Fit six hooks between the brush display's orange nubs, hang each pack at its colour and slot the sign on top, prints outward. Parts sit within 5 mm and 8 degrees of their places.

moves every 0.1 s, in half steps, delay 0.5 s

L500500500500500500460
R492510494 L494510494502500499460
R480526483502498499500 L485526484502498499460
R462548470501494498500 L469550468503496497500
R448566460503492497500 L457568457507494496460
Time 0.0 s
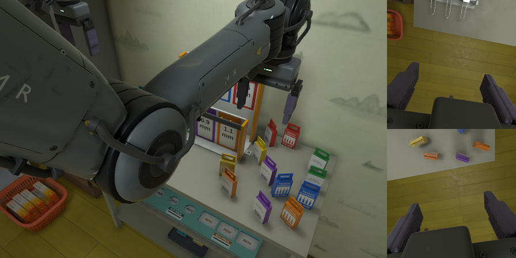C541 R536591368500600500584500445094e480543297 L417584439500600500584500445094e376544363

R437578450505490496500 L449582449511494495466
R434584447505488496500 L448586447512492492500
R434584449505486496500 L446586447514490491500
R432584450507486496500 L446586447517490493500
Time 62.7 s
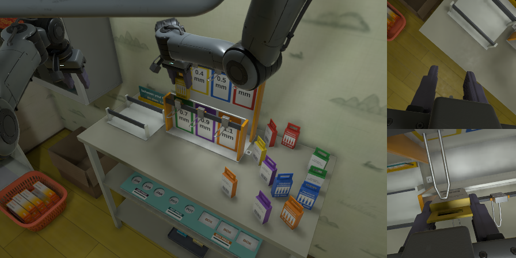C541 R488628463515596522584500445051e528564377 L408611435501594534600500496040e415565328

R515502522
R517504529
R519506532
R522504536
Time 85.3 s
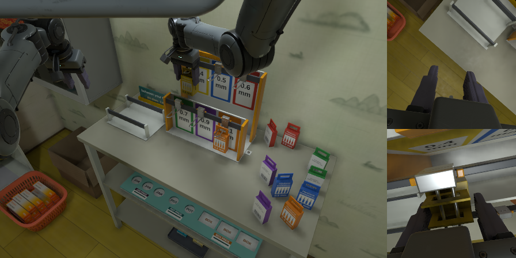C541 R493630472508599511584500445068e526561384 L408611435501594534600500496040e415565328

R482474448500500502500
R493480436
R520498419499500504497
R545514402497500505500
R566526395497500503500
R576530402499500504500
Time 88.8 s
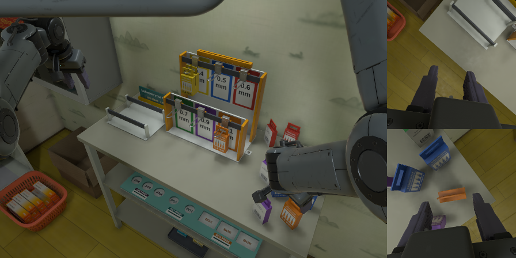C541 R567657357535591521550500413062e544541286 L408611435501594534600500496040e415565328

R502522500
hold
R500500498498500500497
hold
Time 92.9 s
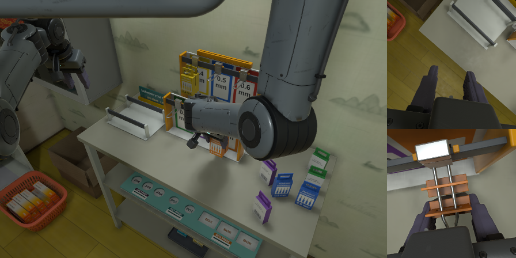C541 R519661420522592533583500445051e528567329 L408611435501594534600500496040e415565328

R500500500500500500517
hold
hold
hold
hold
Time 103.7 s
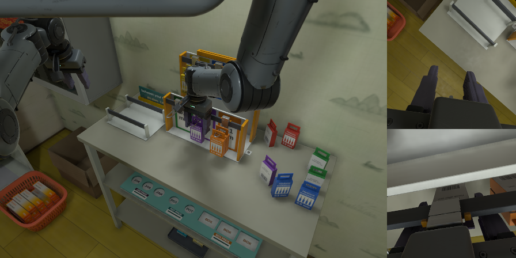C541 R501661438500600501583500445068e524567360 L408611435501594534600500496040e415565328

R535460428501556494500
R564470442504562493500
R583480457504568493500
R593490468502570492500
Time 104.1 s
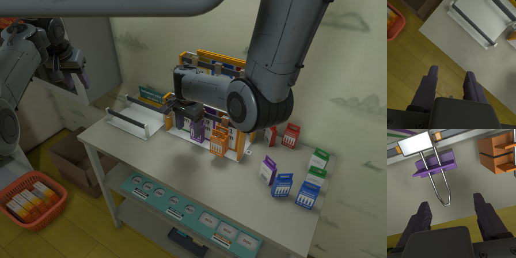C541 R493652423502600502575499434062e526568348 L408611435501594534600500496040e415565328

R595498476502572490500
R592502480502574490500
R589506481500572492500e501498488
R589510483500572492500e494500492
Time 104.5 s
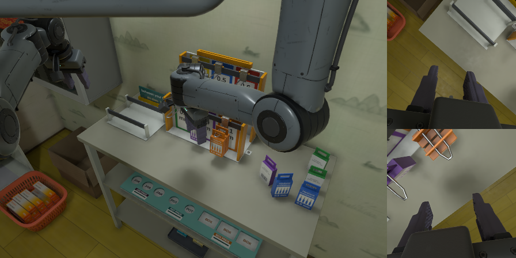C541 R502644409508600502539499408062e536568336 L408611435501594534600500496040e415565328

R588512485500574492500e482500498
R586512485500574494500
R584514486498574493500
R584516486498574493500
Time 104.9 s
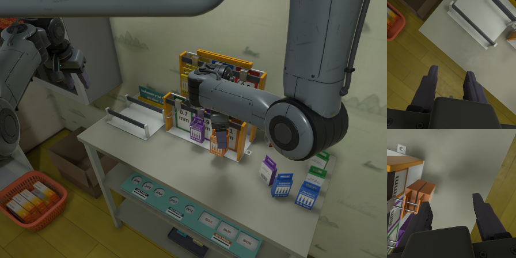C541 R523643403513599498483500401062e540567330 L408611435501594534600500496040e415565328

R586516486497572495500
R586518485497572497500
R588518487497572497500
R588520487496570499500
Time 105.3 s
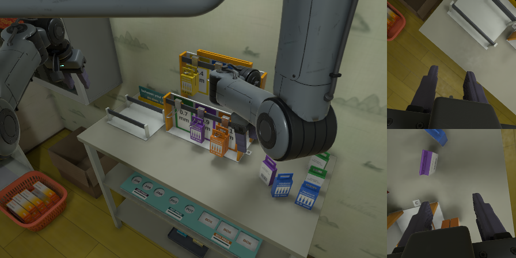C541 R542646400514598489432501426062e536566328 L408611435501594534600500496040e415565328

R593520484496568501500
R597520483496566501500
R599520484496560501500
R595520485497554503500
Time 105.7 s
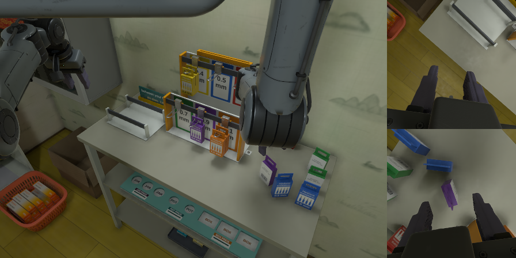C541 R562650396508598480403503475062e529568336 L408611435501594534600500496040e415565328

R578514486497540503500e552492548
R556510489498524501500
R529506493500512500500
hold
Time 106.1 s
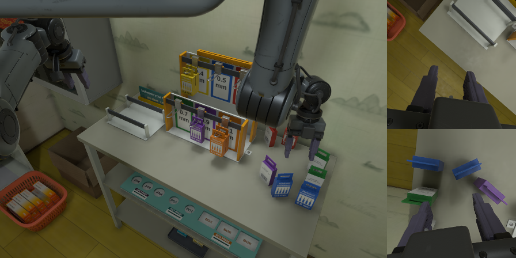C541 R582655393495597475404501527062e531569352 L408611435501594534600500496040e415565328

hold
hold
R500516498
R500536498
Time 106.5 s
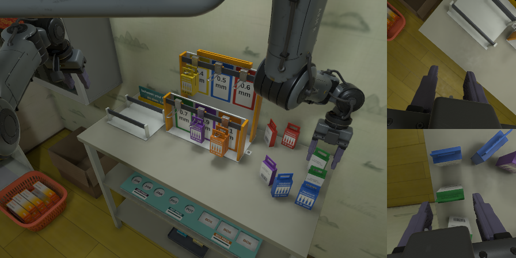C541 R598658390485596476414500551062e542567364 L408611435501594534600500496040e415565328

R497554497
R497564495500498500497
R497556497500498500496
R498542500
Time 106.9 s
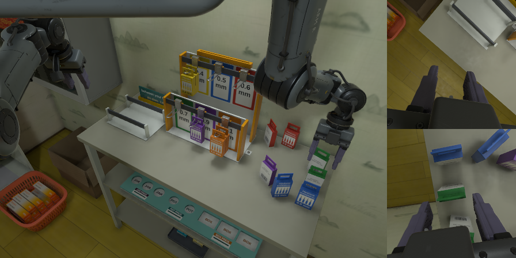C541 R598658390486596477415500552062e542567365 L408611435501594534600500496040e415565328

R500522500
R500506500
R500500498500500500497
hold
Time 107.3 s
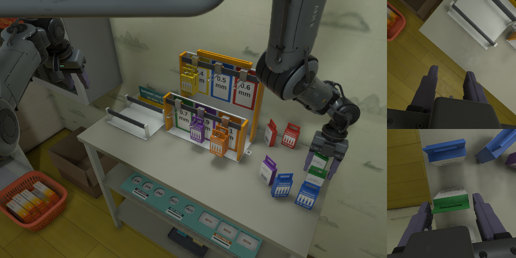C541 R597671389485596476414499551062e544565370 L408611435501594534600500496040e415565328

R500500500500500500497
hold
R498500500500500500497
hold
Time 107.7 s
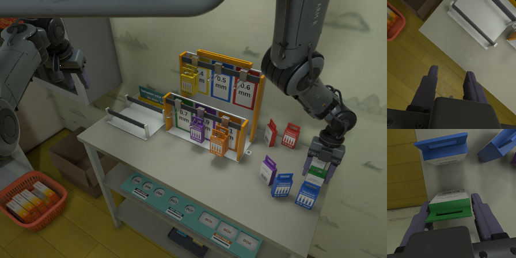C541 R597675389486596476414500551055e547564373 L408611435501594534600500496040e415565328

R500500500
hold
hold
R500476500500496500500
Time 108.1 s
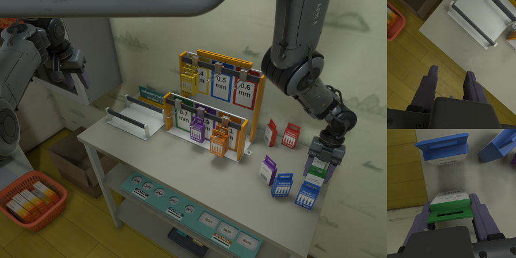C541 R597675389486596476414500551052e547564373 L408611435501594534600500496040e415565328

R500450502500490500500
R492424508500478502500e463516451
R480404516501464502500e471518425
R458402520501454502500e486516406
R434414523501448502500e512508394
R416432516501444502500
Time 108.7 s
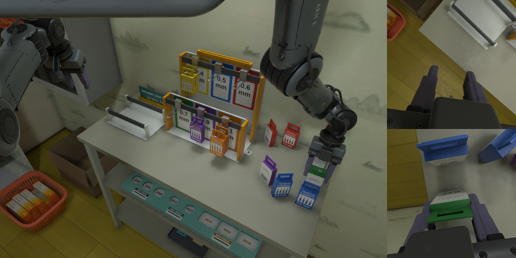C541 R597673389486596476414500550051e546565372 L408611435501594534600500496040e415565328

R403448509501440504500
R396464503501438504500
R397476501501436502500
R397484501501434502500
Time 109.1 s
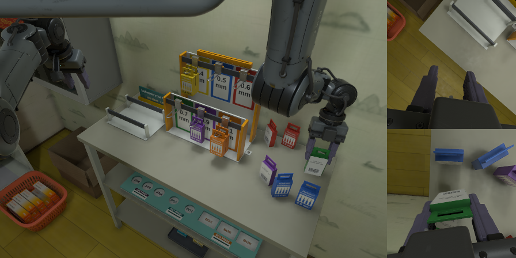C541 R593653392492596474404499527051e540568356 L408611435501594534600500496040e415565328

R399492501502434500500
R401498502504434501500
R400502504504432501500
R400506506502432500500
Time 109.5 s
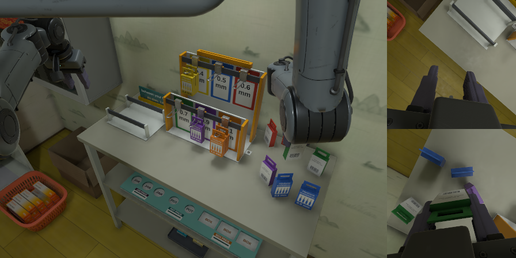C541 R573641395502597474402498482051e547567335 L408611435501594534600500496040e415565328

R402508511502434500500
R402512513504432501500
R401516516504432499500
R402520521502434499500
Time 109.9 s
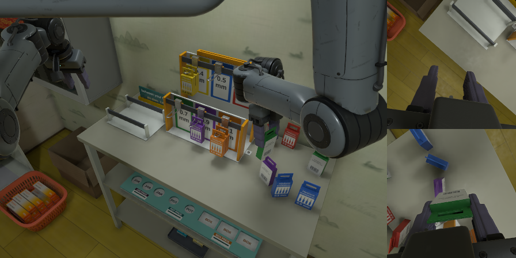C541 R550639395514597480423498437051e554564328 L408611435501594534600500496040e415565328

R404520530502434499500
R402524535502434500500
R403526542502436500500
R406528553500438498500
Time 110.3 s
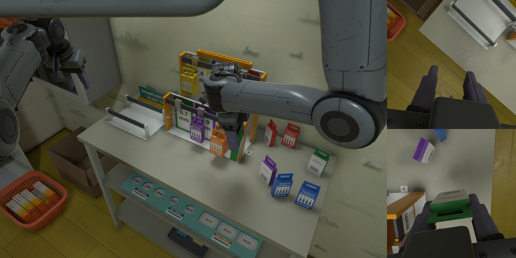C541 R528641397522597492465500406051e560564335 L408611435501594534600500496040e415565328

R412530563500440498500
R416530572500442498500
R422532579500446498500
R432530590500452500500
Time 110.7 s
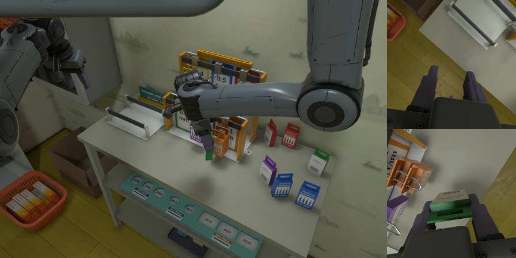C541 R506645403524597506516502401051e555566347 L408611435501594534600500496040e414565328

R441528588500458500500
R457522572500470500500
R473516551500480500500
R487508526
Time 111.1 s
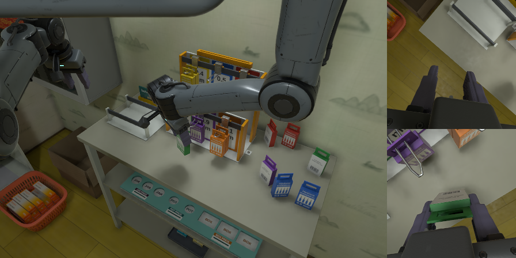C541 R486652417521596517559501419051e540568358 L408611435501594534600500496040e414565328

R496502507500498500500
hold
hold
R509498513
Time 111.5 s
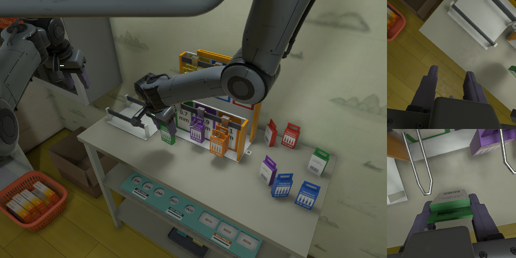C541 R473659435516596523581500441051e525566369 L408611435501594534600500496040e414565328

R519500523e509498515
R523504531e507496520
R521506532
R520504534
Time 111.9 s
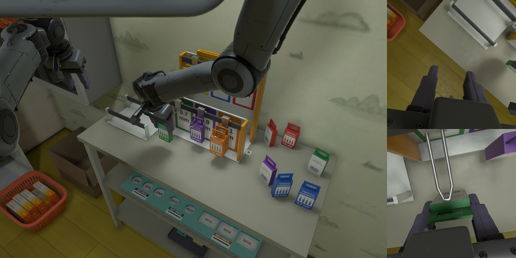C541 R471660438515596523584500445051e522564372 L408611435501594534600500496040e415565328

R523502539
R522500534
R516500525
R509502513
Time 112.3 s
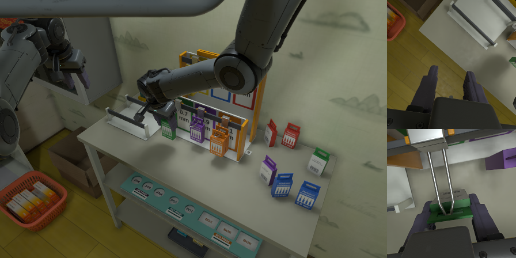C541 R475660443515596523584500445051e523564375 L408611435501594534600500496040e415565328

R503504505
hold
hold
hold
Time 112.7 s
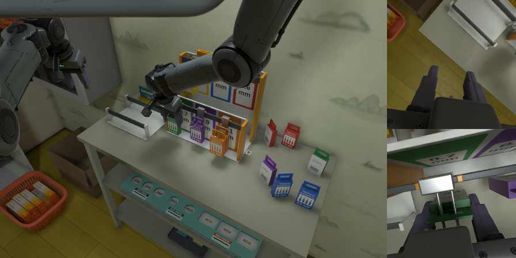C541 R479661451515596523584500445051e522562379 L408611435501594534600500496040e415565328

R500500500500500500517
hold
hold
hold
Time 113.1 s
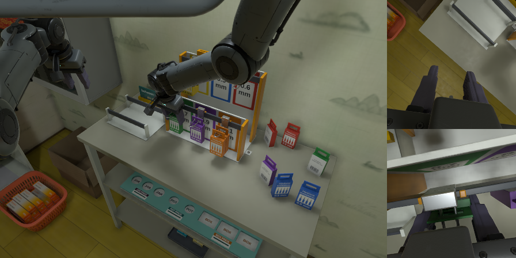C541 R481661452515596523584500445051e522562380 L408611435501594534600500496040e415565328

hold
hold
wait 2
R488490481
R475476461500500500497
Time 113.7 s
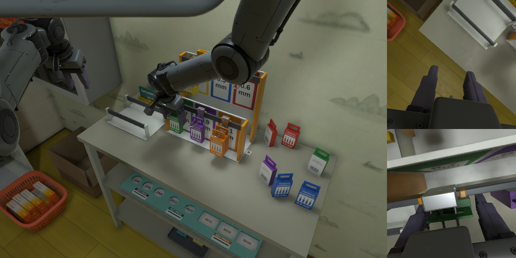C541 R481661452515596523584500445068e522562380 L408611435501594534600500496040e415565328

R471464451
R476450455
R508434461
R544426464501500502500
R582434467501502502497
R607448467500506500500
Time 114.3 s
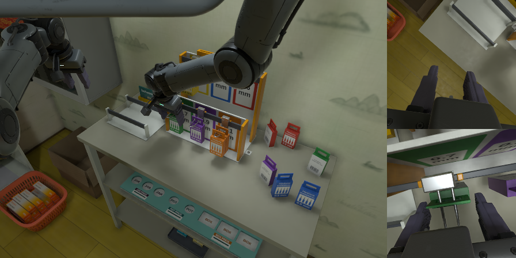C541 R478659448515596523584500445068e524563377 L408611435501594534600500496040e415565328

R619462470500506500500
R626474474500506502500
R630486475500506500500
R631494479500508500500
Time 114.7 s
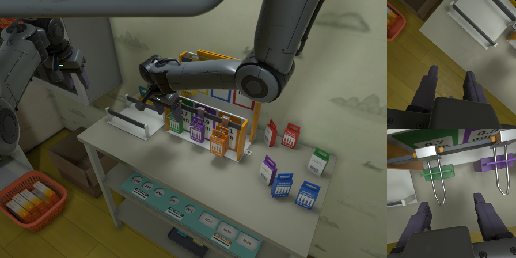C541 R479645439514596524584502445065e536566368 L408611435501594534600500496040e415565328

R630500483500508500500e525486418
R630508485500508500500
R630514489500508498500
R628520493500508498500
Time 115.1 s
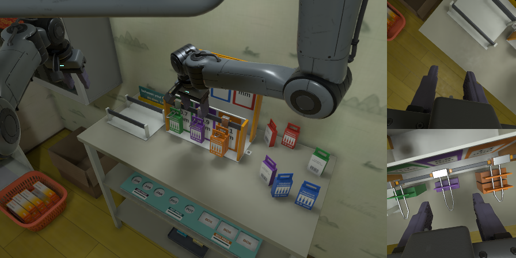C541 R504635432513596523581503442062e556566353 L408611435502594534600500496040e415565328

R630526502500506498500
R628534507499504498500
R623540519
R616546529e518506550
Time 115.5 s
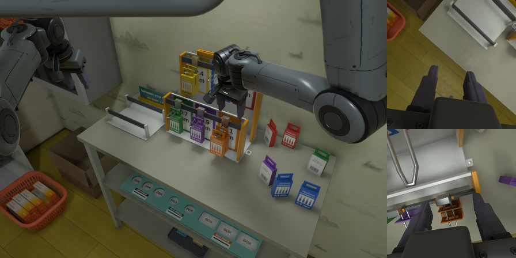C541 R534635428514596523578503437062e561563334 L408611435502594534600500496040e415565328

R608554539500500498500e532502568
R596554547499500496500
R567546544
R546532532
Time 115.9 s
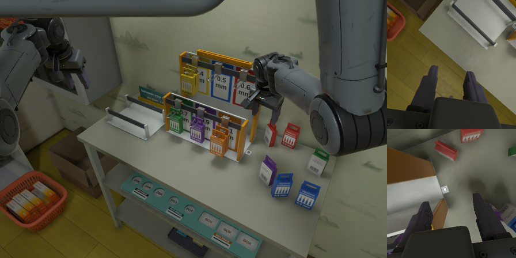C541 R562641427516596521575502434062e556564329 L408611435501594534600500496040e415565328

R523518516
hold
hold
hold
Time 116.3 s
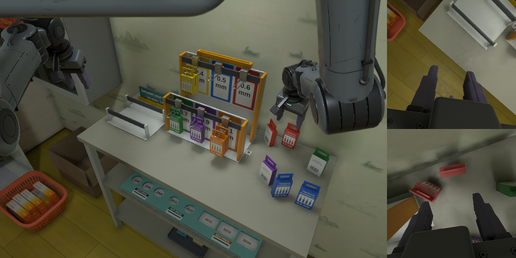C541 R586653436517596521575501434062e561564343 L408611435501594534600500496040e415565328

R500518502
R500538506
R502554509500498500500
R504562507500498500497
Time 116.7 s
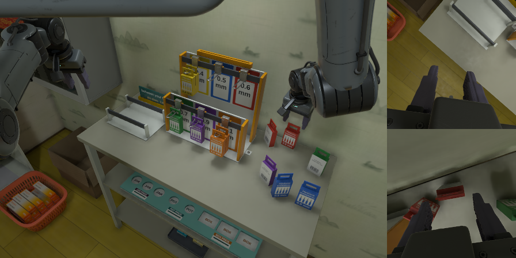C541 R592658440518596521575500434062e563564351 L408611435501594534600500496040e415565328

R505556505
R501542502500500498496
R502522500
R500506500
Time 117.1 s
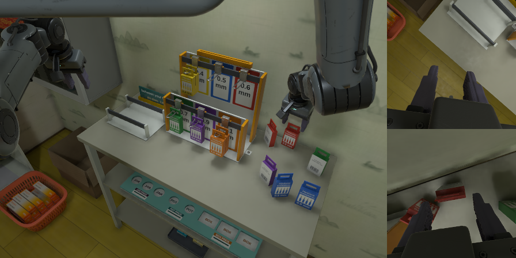C541 R592662441518596521575500434062e563564354 L408611435501594534600500496040e415565328

R500500500500500500497
hold
R500500500500500502497
hold
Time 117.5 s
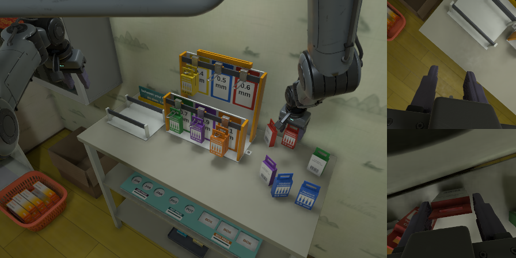C541 R593674442518596521576500434062e562562365 L408611435501594534600500496040e415565328

R500500500500500500497
hold
hold
R502478499
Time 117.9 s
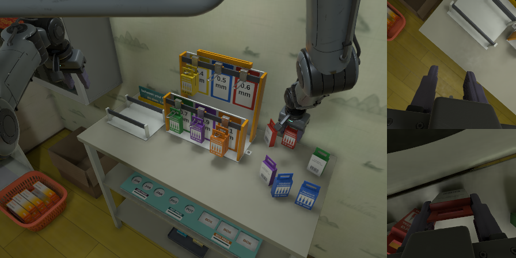C541 R593675442519596521576500434055e561562366 L408611435501594534600500496040e415565328

R502452492499500498500
R491430477
R476414465499500498500
R457408456499500496500
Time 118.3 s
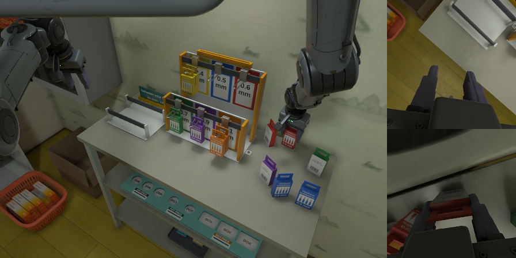C541 R593675442518596521576500434051e562562366 L408611435501594534600500496040e415565328

R441410456499498496500
R426416457499496498500
R417422461498494500500e492492432
R408428465498492500500
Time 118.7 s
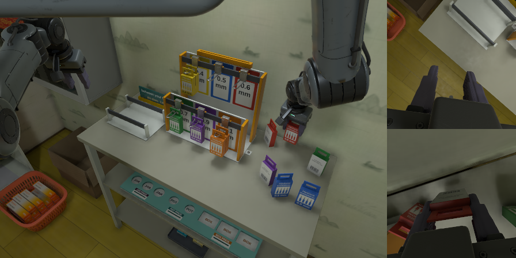C541 R592665440519596521576499435051e562564355 L408611435501594534600500496040e415565328

R405432468498492500500
R397440474500492502500
R391446483500490502500
R393458500500492502500
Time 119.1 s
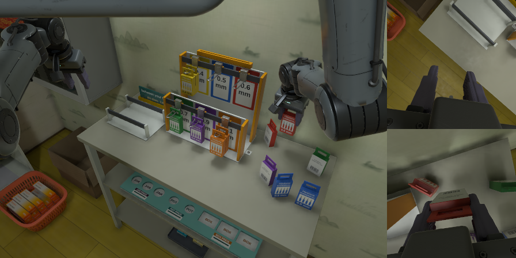C541 R580645430522596520577496436051e560564334 L408611435501594534600500496040e415565328

R397474515501494504500
R410496537501496504500
R429516552501498504500
R453522556
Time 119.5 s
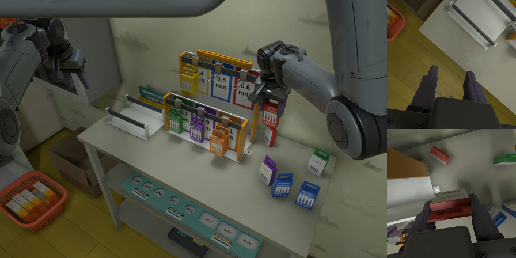C541 R559630423520596521580496440051e561561324 L408611435501594534600500496040e415565328

R472522545
R487514526
R496504509501500502500
hold
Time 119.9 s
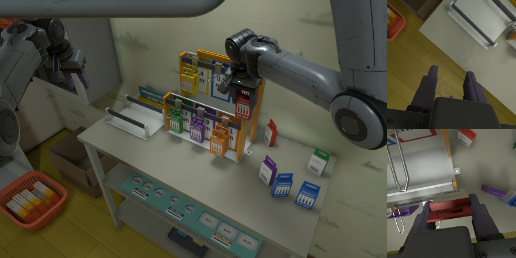C541 R537624426517596522583498444051e565561333 L408611435501594534600500496040e415565328

hold
R508500510
R517500523
R519502530
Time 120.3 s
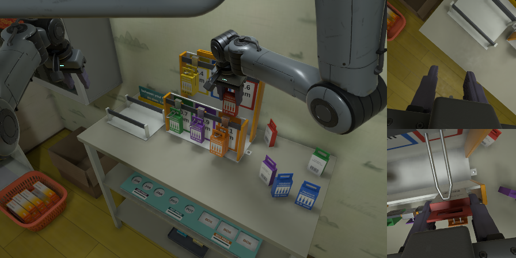C541 R529628436516596522583499445051e561564343 L408611435501594534600500496040e415565328

R521506532
R524506535
R526502537
R521500532
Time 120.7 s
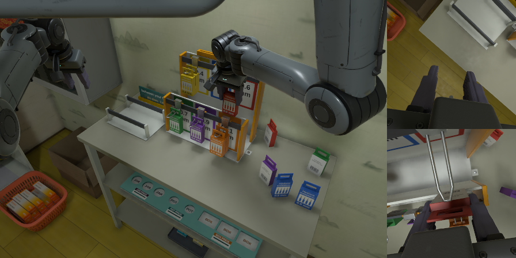C541 R530628437515596523583500445051e560565343 L408611435501594534600500496040e415565328

R515500524
R509502513
R505504505
hold
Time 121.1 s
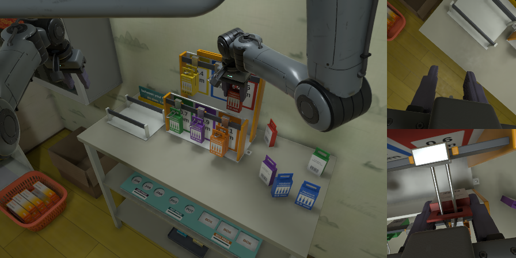C541 R535629444515596523583500445051e556566347 L408611435501594534600500496040e415565328

hold
hold
R500500500500500500517
hold
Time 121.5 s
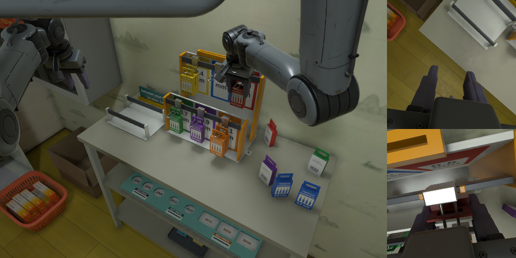C541 R539629450515596523583500445051e554567350 L408611435501594534600500496040e415565328

hold
hold
hold
hold
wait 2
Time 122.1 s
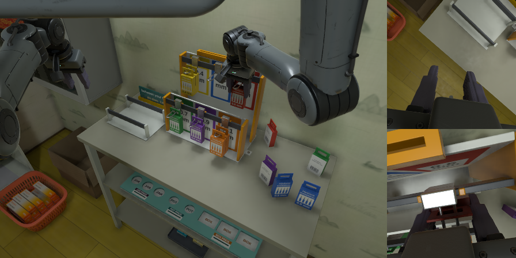C541 R539630450515596523583500445051e554566351 L408611435501594534600500496040e415565328

R488490483
R474478463500496500497
R465472442498484500500
R462470431496468501500
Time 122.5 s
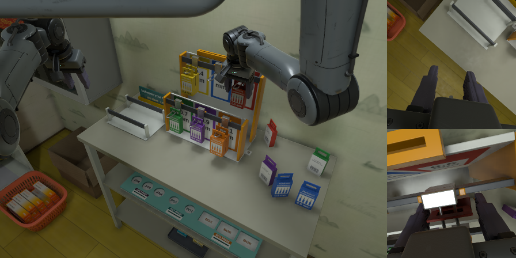C541 R539630450515596523583500445068e554566351 L408611435501594534600500496040e415565328

R474484423493448502500
R490502425493432504500e454496418
R508518436491424502497e440498435
R521530448490424500500e435502463
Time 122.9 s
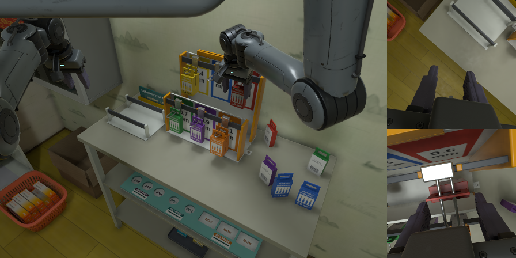C541 R535627444515596523585500447068e556566347 L408611435501594534600500496040e415565328

R527536457490424500500e447506491
R532538465492422498500e474506514
R534536471492422498500e506506526
R536538472491422496500e535502532
